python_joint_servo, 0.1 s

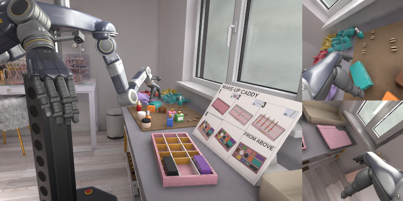R joints 81 68 -65 127 54 -100 48, 401 -331 1013, 0 0 -100, 94 -34 0, 96, tips 15 -12 123, 21 106 124, 4 106 125, -13 107 122, -28 104 102. L joints 43 24 50 96 -8 -76 -18, 168 652 815, 0 0 -100, -20 -98 0, 96, tips 15 12 123, 23 -106 124, 7 -106 126, -10 -40 66, -22 -39 60. Torso joints 558. Base. Camera 762 -610 1143, -43 87 -24, 89 45 2
right.servo_j([1.407, 1.195, -1.142, 2.213, 0.941, -1.740, 0.845])
right.gripper.move(0.096)
right.move_thumb(0.015, -0.012, 0.123)
right.move_index(0.021, 0.106, 0.124)
right.move_middle(0.004, 0.106, 0.125)
right.move_ring(-0.013, 0.107, 0.122)
right.move_little(-0.028, 0.104, 0.102)
left.servo_j([0.747, 0.417, 0.871, 1.676, -0.138, -1.320, -0.313])
left.gripper.move(0.096)
left.move_thumb(0.015, 0.012, 0.123)
left.move_index(0.023, -0.106, 0.124)
left.move_middle(0.007, -0.106, 0.126)
left.move_ring(-0.010, -0.040, 0.066)
left.move_little(-0.022, -0.039, 0.060)
torso.move(0.558)
base.move(0.000, 0.000, 0.000)

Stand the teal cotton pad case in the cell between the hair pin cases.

left.servo_j([0.736, 0.384, 0.879, 1.643, -0.120, -1.264, -0.301])
left.move_index(0.024, -0.106, 0.124)
left.move_little(-0.021, -0.039, 0.059)
